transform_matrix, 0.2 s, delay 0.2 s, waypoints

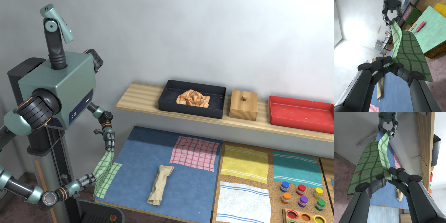R 189 -116 880, 46 86 -21, 42 0 91, 0, tips 0 -7 146, 12 4 148, -12 2 147. L 188 103 879, 46 -86 -21, -42 0 -91, 0, tips 0 5 146, 12 -4 147, -12 -2 148. Base. Camera 754 -1015 1975, -18 80 -56, 97 23 2
right matrix: -0.782 0.424 0.457 0.189 0.504 -0.001 0.864 -0.116 0.367 0.906 -0.213 0.880; gripper: 0.000; thumb: 0.000 -0.007 0.146; index: 0.012 0.004 0.148; middle: -0.012 0.002 0.147
left matrix: -0.784 -0.420 0.457 0.188 -0.503 -0.001 -0.864 0.103 0.363 -0.908 -0.211 0.879; gripper: 0.000; thumb: 0.000 0.005 0.146; index: 0.012 -0.004 0.147; middle: -0.012 -0.002 0.148
base: 0.000 0.000 0.000

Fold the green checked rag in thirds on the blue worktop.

right matrix: -0.784 0.420 0.458 0.195 0.504 0.000 0.864 -0.116 0.363 0.907 -0.212 0.879; thumb: 0.000 0.010 0.136; index: 0.012 -0.011 0.140; middle: -0.012 -0.010 0.140
left matrix: -0.782 -0.424 0.458 0.194 -0.504 -0.003 -0.864 0.103 0.367 -0.906 -0.212 0.879; thumb: 0.000 -0.012 0.136; index: 0.012 0.009 0.140; middle: -0.012 0.013 0.140
base: -0.001 -0.001 -0.001
